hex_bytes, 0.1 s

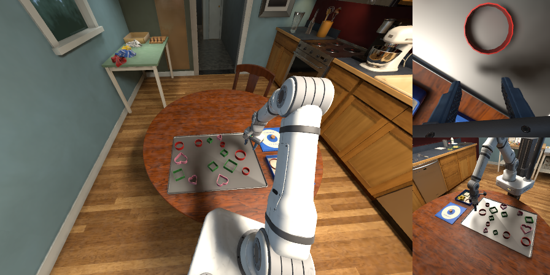R 280 692 542, 1 100 0, -70 1 72, 51. Base. Camera 1517, 0 75 66, 100 0 0

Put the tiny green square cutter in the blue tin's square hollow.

87D90B8008048177DA934800800800
